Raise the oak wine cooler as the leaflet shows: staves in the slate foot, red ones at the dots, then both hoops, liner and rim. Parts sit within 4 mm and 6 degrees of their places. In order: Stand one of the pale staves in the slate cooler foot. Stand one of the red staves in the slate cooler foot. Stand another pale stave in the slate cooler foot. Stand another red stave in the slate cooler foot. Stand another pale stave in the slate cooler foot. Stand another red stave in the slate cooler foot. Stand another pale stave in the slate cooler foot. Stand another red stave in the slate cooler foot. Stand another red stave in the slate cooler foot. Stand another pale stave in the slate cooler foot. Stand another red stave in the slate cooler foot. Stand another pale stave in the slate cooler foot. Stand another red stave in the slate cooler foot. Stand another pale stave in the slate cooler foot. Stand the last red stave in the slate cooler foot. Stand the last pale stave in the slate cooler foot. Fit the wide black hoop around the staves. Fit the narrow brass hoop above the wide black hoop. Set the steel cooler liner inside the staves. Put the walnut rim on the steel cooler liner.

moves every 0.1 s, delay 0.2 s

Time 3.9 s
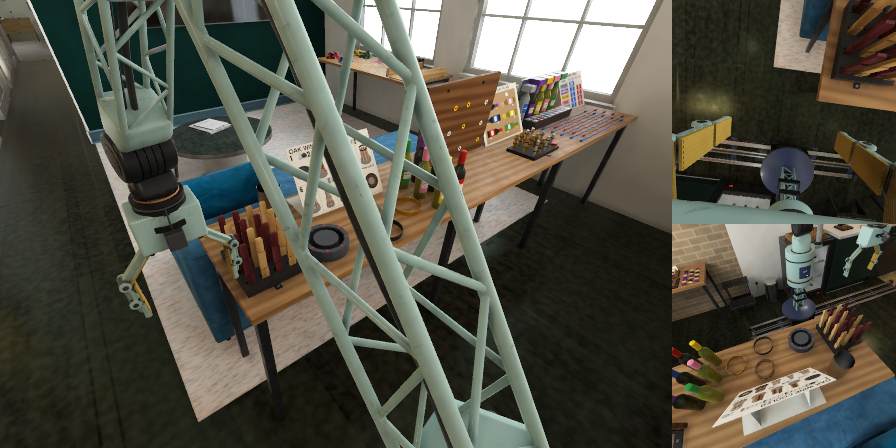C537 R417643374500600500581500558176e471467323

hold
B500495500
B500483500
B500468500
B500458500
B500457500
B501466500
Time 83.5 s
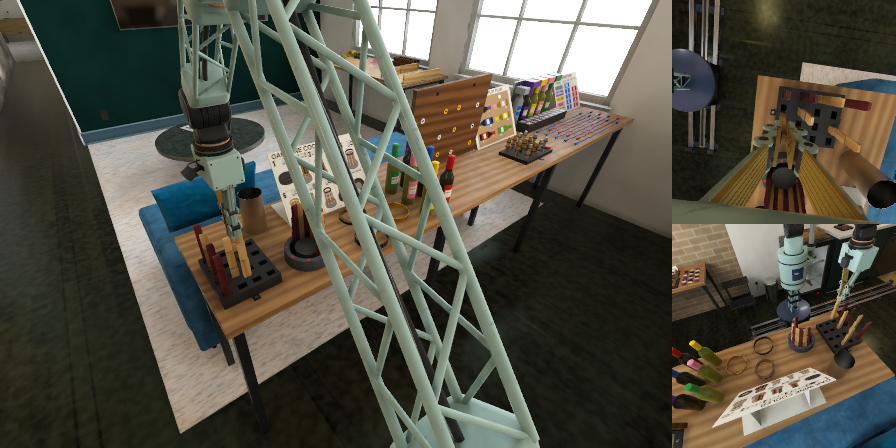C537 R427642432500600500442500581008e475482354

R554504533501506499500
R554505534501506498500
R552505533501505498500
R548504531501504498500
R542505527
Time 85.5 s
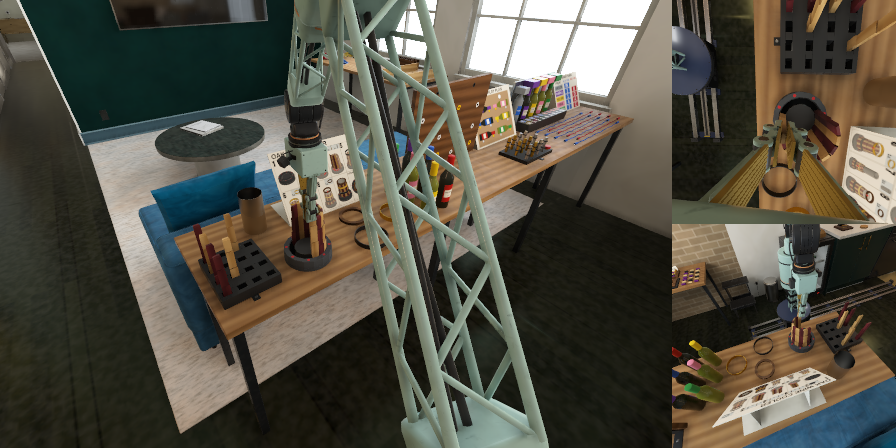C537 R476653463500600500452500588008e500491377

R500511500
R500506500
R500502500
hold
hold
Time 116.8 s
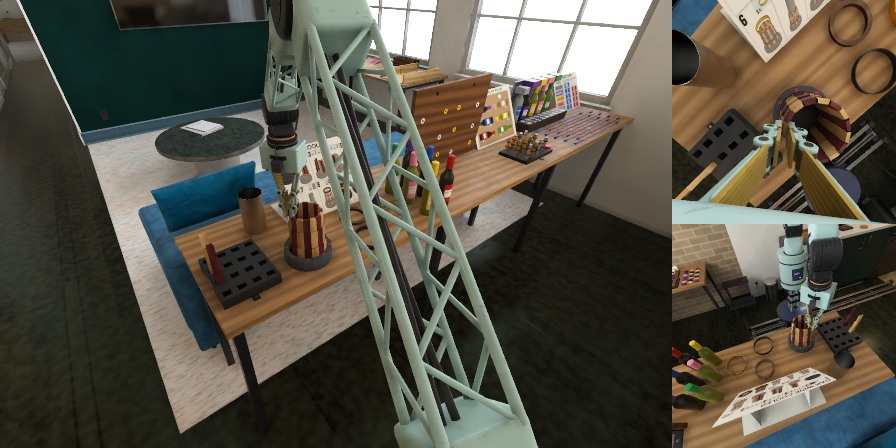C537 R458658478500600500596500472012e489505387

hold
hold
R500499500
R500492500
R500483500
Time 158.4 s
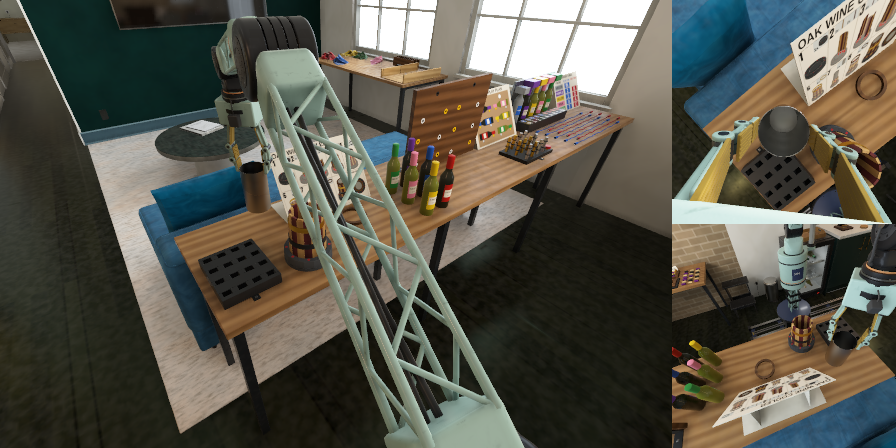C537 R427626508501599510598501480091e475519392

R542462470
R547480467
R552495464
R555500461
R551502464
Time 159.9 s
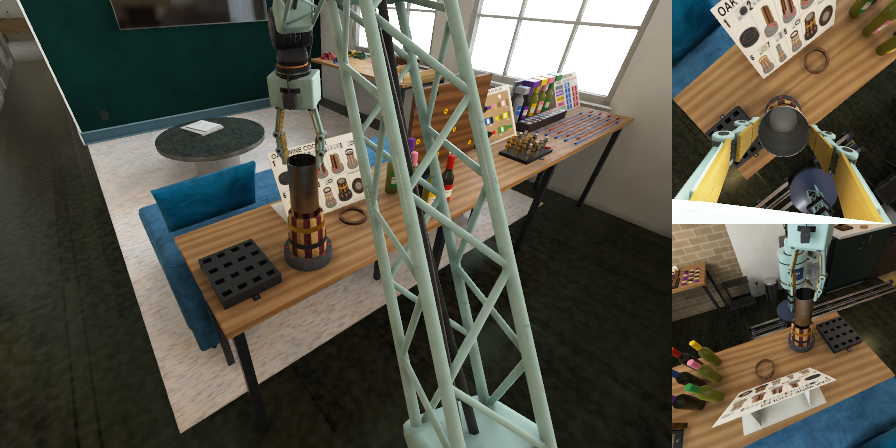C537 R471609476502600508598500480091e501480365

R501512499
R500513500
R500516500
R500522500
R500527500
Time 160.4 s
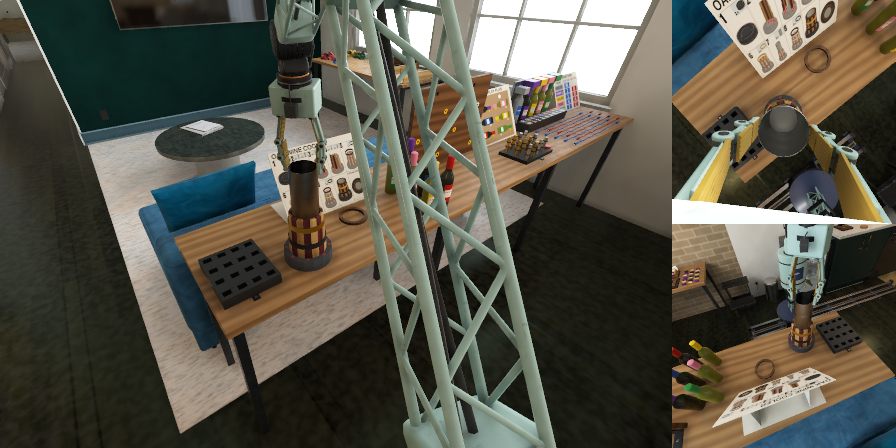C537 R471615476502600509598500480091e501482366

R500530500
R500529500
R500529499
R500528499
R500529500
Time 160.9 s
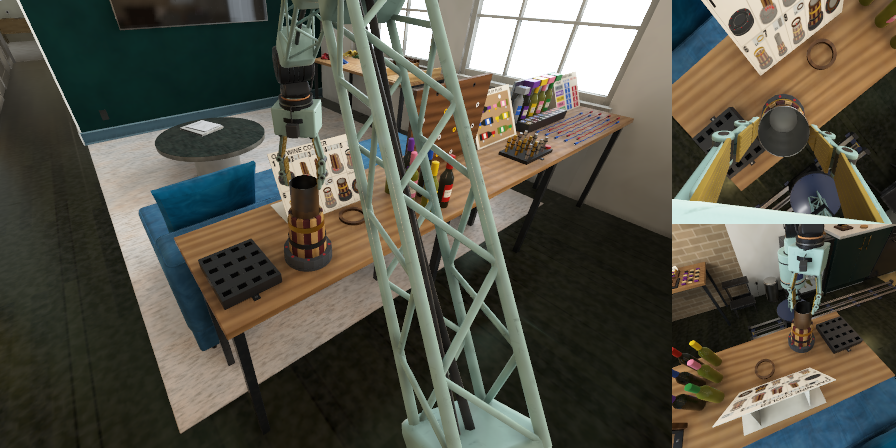C537 R471631476502600509598500480091e499487372

R500529500
R500528500
R500525500
R500518499
R500512499
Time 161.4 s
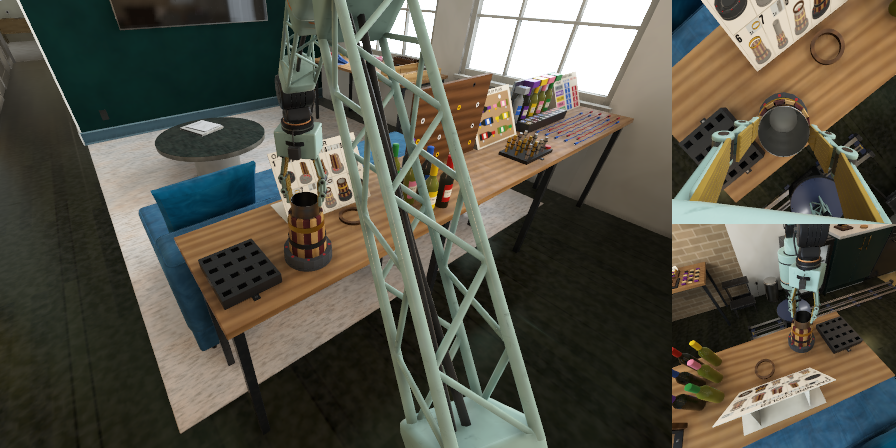C537 R471645476502600509598500480091e498492377

hold
R500501500
hold
hold
R500502500500500500512
hold
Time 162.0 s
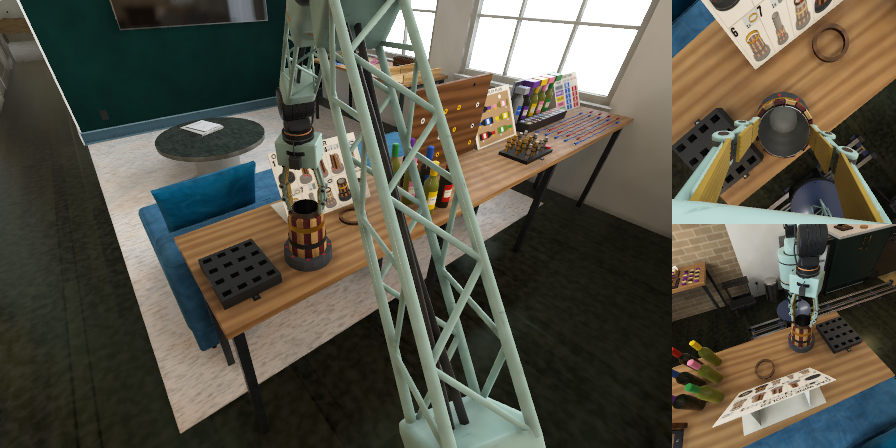C537 R471651476502600509598500480091e497494379

hold
hold
hold
hold
R500499500
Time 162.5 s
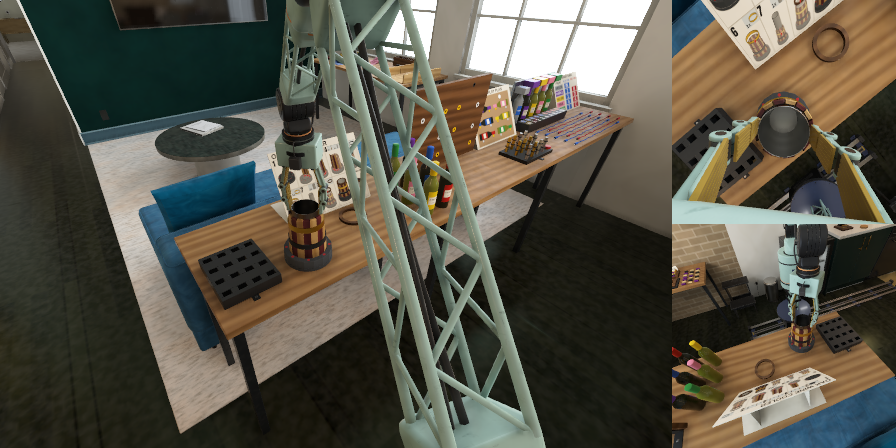C537 R471651476502600509598500480103e497495379

hold
R500495500500500500540
R500487500500500500540
R501471501
R502454502
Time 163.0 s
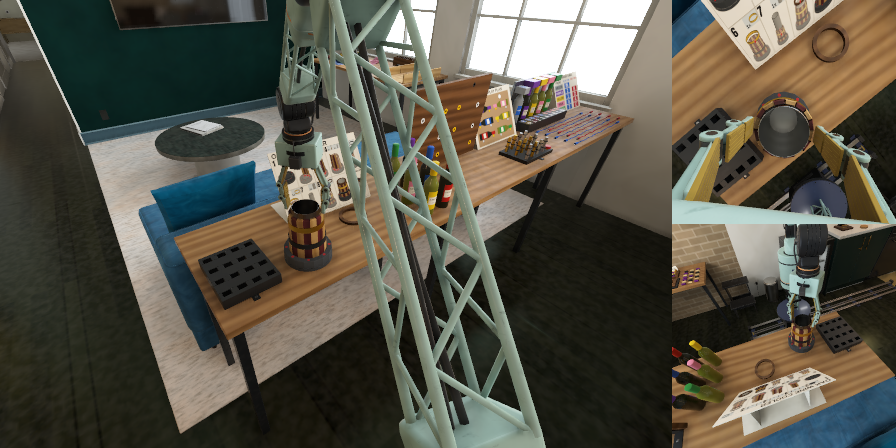C537 R471650476502600509598500480119e497494379

R508448511
R518456524
R528477539498499500500
R535496548498498500500
R536516551498497500500
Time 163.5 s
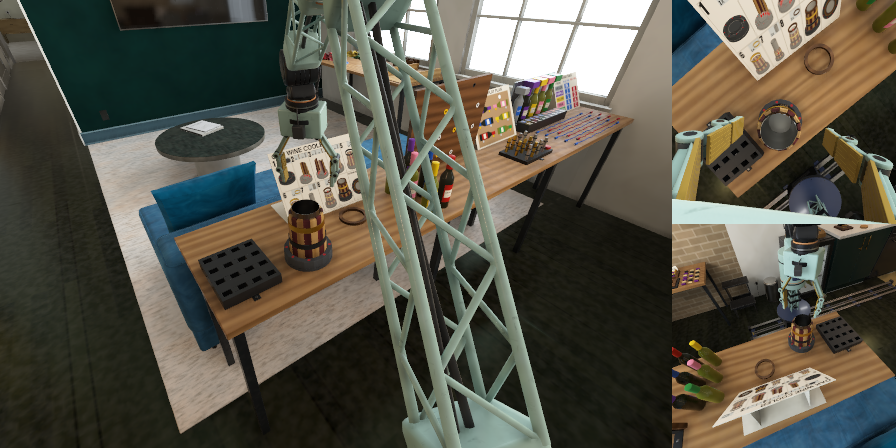C537 R476629483502600509598500480143e501488374

R533532547499496500500
R529543541499496500500
R527551537500496500500
R526557536500496500500
R526559536501496500500
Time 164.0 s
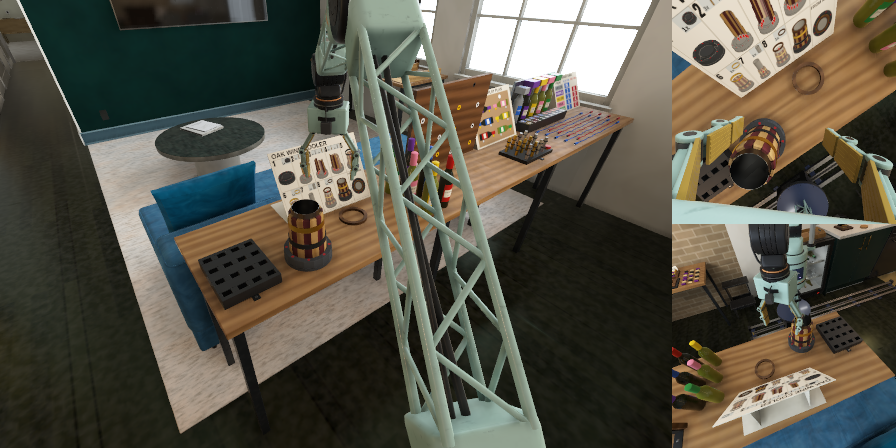C537 R493640506500600503599500486143e509507393

R526558536501496500500
R527558535500497500500
R525557535500497500500
R524556534501497500500
R521552530502497500500
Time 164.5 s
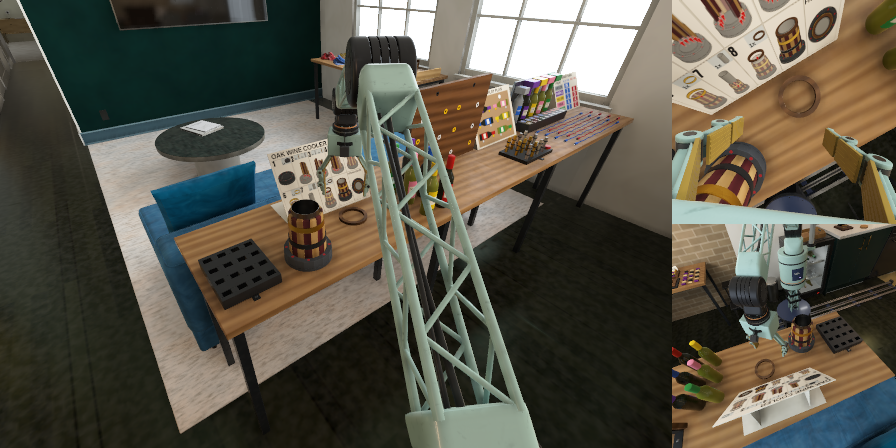C537 R507671525500600499600500494143e518545416

R517548524502498500500
R512541516502499499500
R507530509
R502519504
R500508501
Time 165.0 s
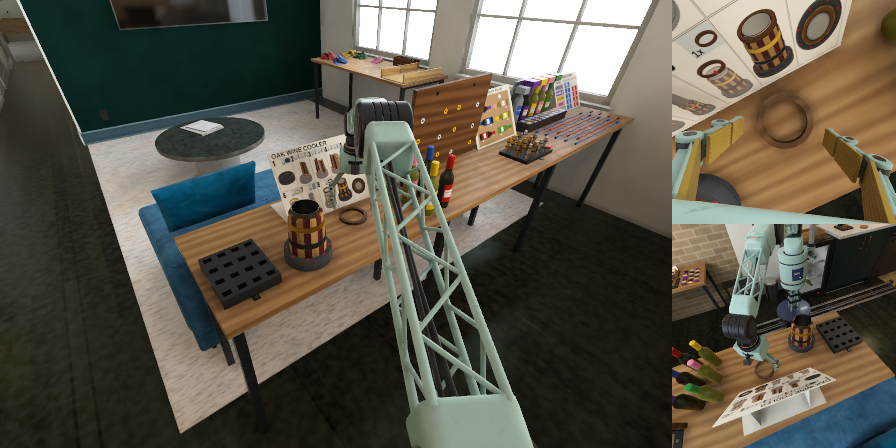C537 R515692535500600498600500497143e522569424

R499503500
hold
hold
R500508500
R500514501
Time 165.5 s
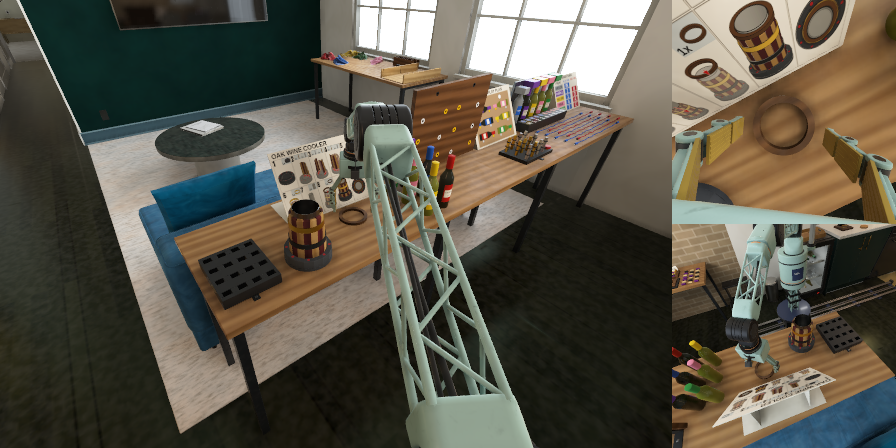C537 R515695536500600500600500497143e522571425

R499517501
R499513501500500500471
R499507500
R500504500
hold
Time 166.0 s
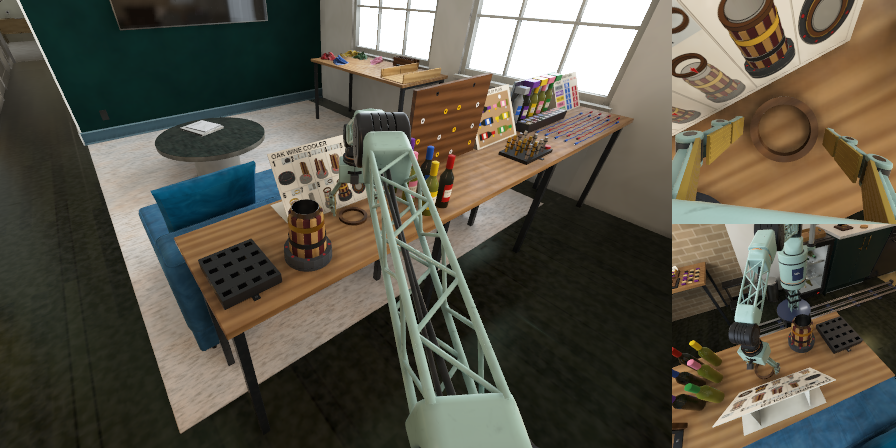C537 R515701537500600500600500497143e522575426

hold
hold
R500498500
R500492500
R499482499500500500490
R493467490
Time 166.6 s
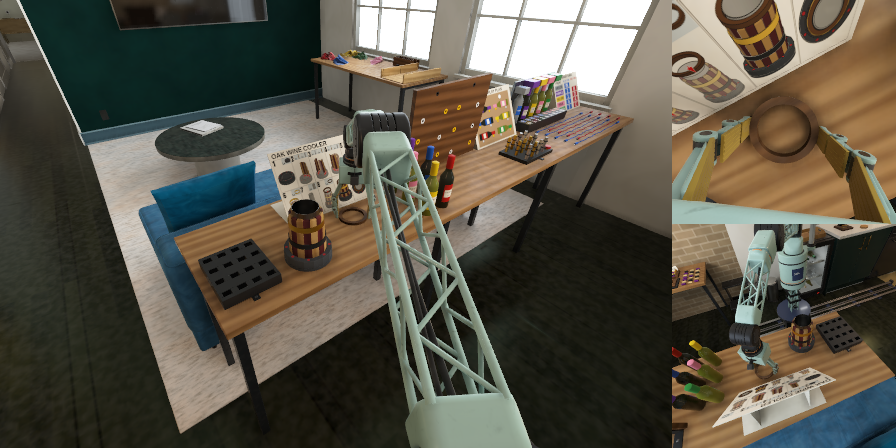C537 R515701536500600500600500497121e521575426

R486456480
R480448472
R477449468
R475449466
R474448465
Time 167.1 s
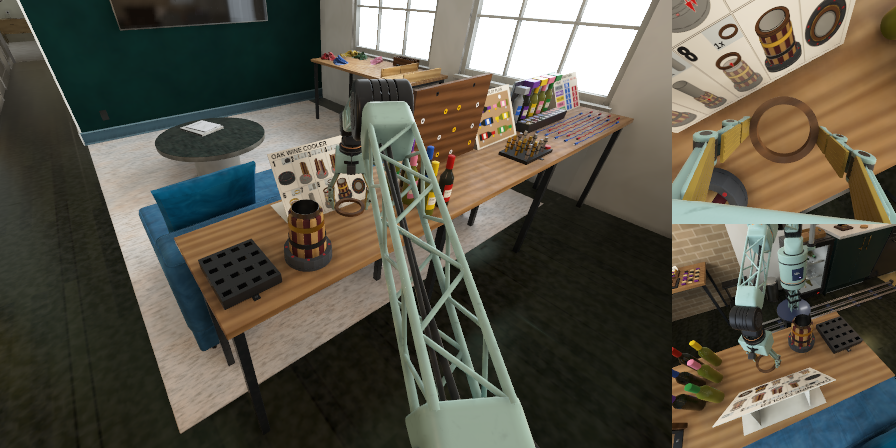C537 R510684530500600502600500497121e519553420

R475447464
R475448464
R474447464
R474448465
R473454463
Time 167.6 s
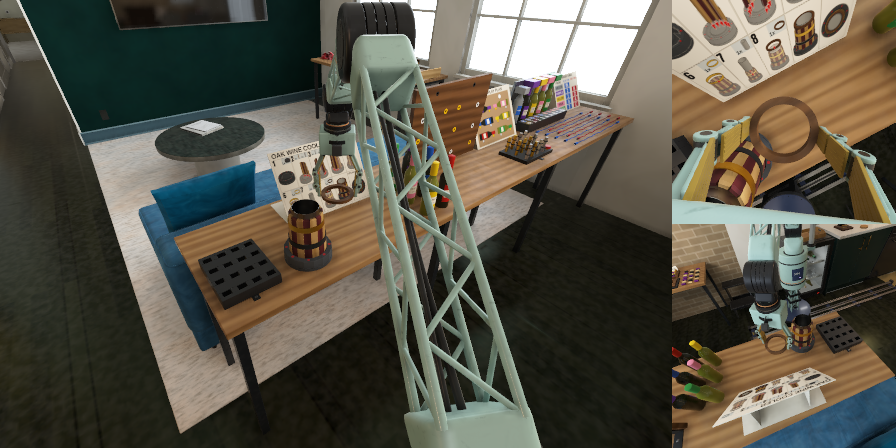C537 R496655510500600503600500497121e510516400

R473463462
R470483460
R469501458
R471515460
R476517466
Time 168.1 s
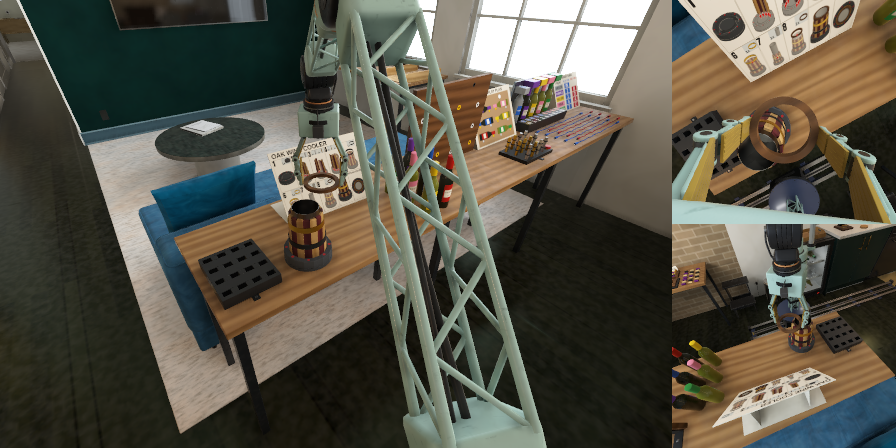C537 R481637490500600502600500497121e503498385

R483514476
R489510486
R495504493
hold
hold
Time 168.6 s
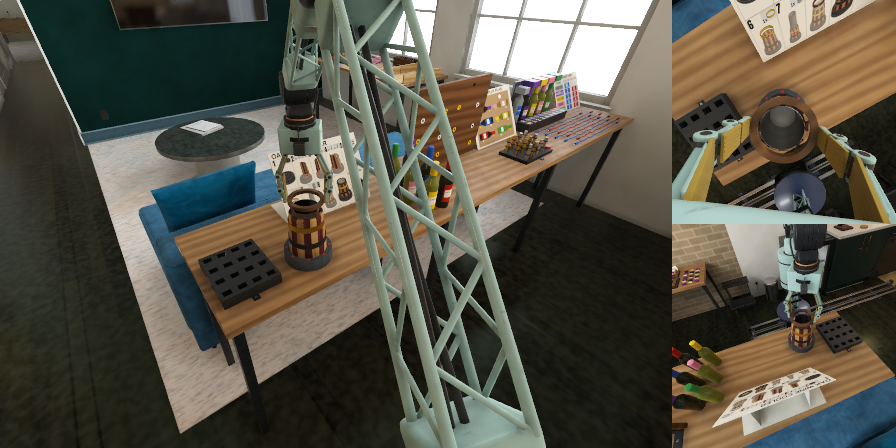C537 R472644477501600501600499497121e498495381

hold
R500506500
R500511500
R500514501
R500513500
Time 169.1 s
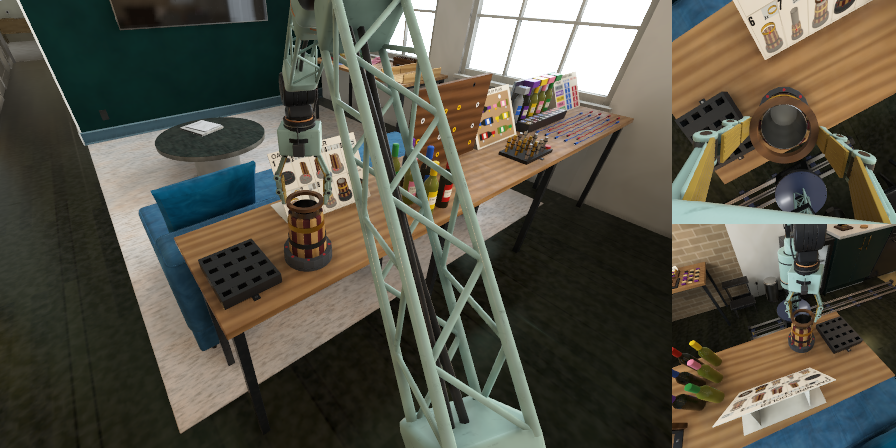C537 R471646476500600500600500497121e498497382

R500512500
R500512500
R500507500
hold
hold
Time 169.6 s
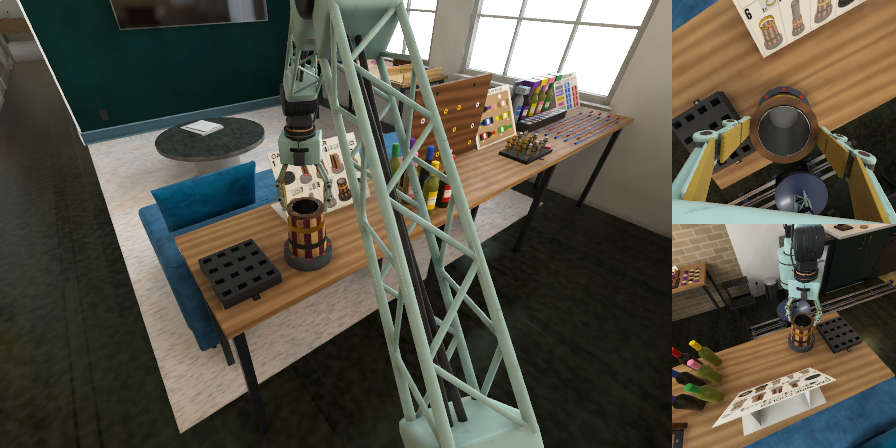C537 R471652476500600500600500497121e498499384

hold
R500501500500500500513
hold
hold
hold
R500495500500500500516
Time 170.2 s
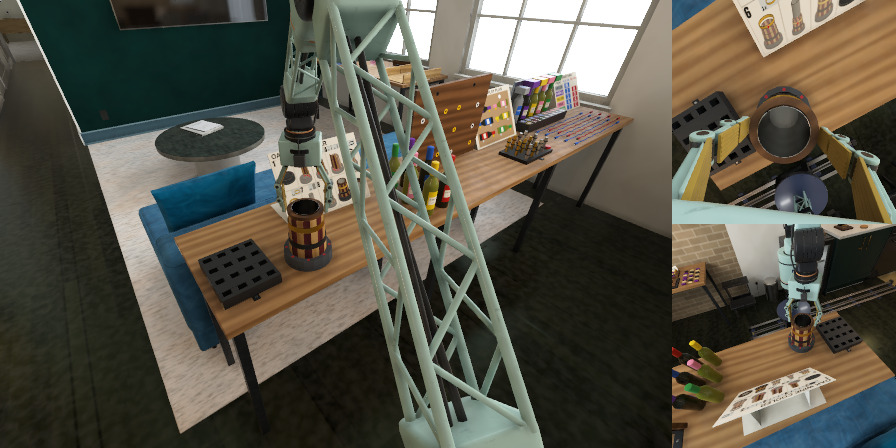C537 R471653476500600500600500497132e498499384

R500488500
R501475498
R501461496
R504453485
R509454470
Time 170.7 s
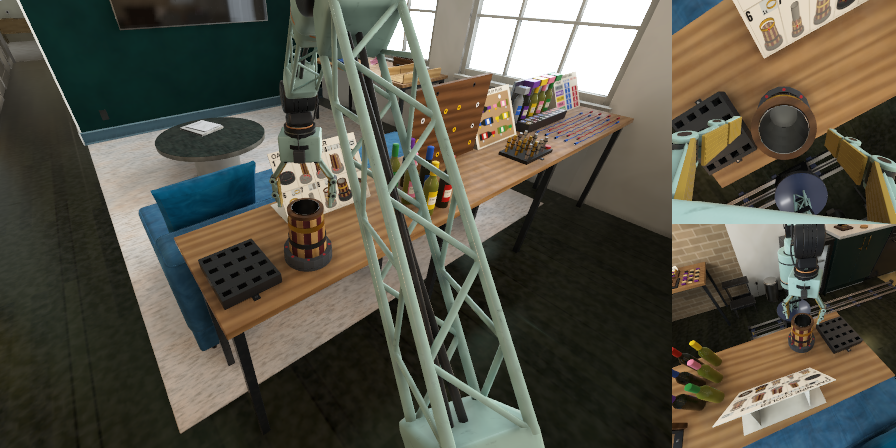C537 R471648476500600500600500497150e498497382

R513462456
R515467450
R514472452
R512477458498500500500
R509484469
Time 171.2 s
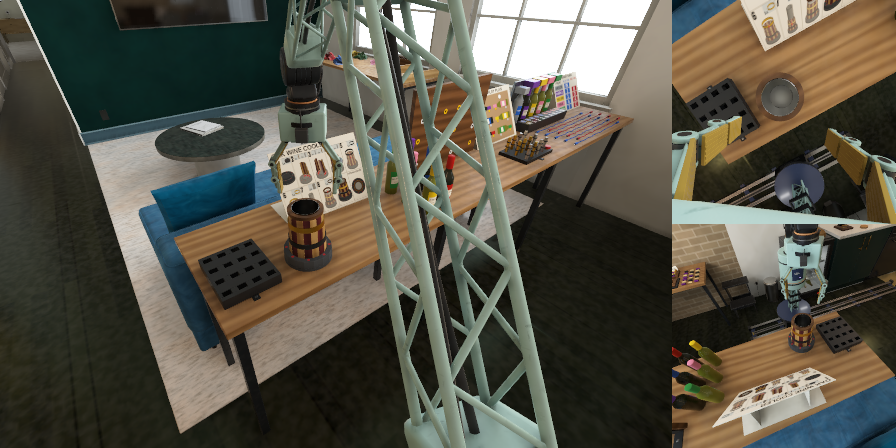C537 R476626460500600502600500497150e504478363

R506490480
R503495490
R501498496
hold
hold
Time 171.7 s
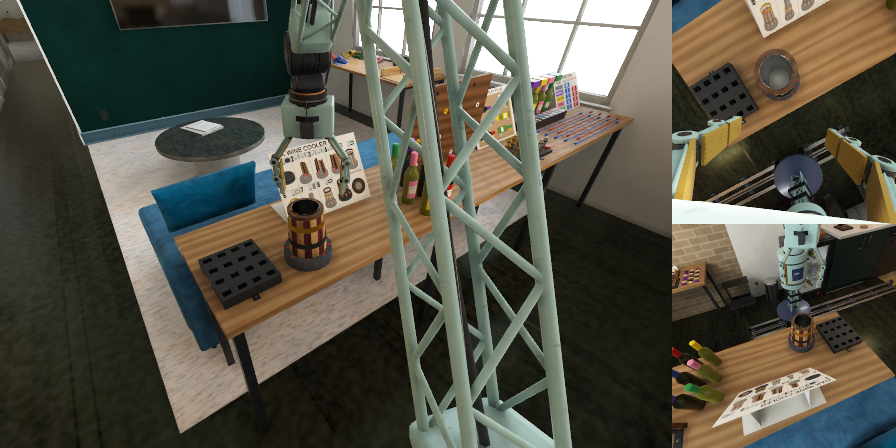C537 R480618445499600502600501497150e508468349

R500501500
hold
hold
hold
hold
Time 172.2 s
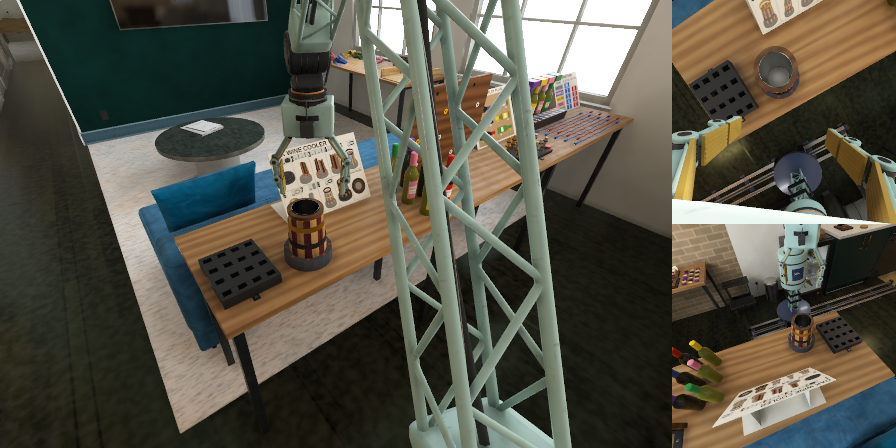C537 R480618445500600500600500497150e508469350

hold
hold
hold
hold
hold
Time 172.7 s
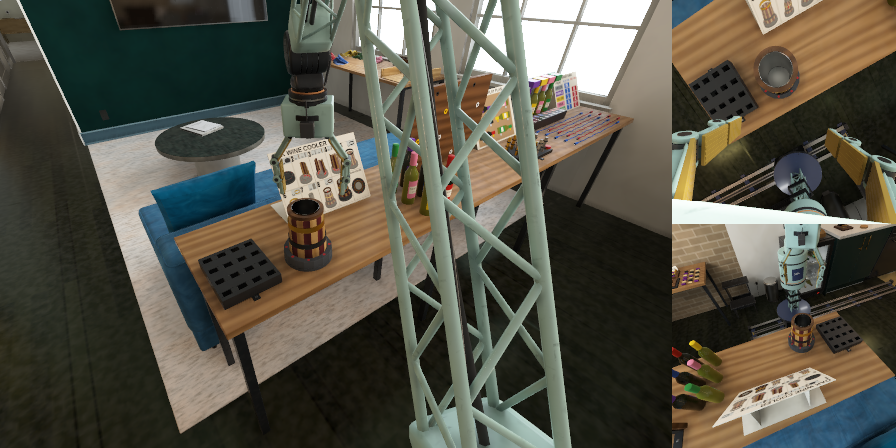C537 R480618445500600500600500497150e508469350

done
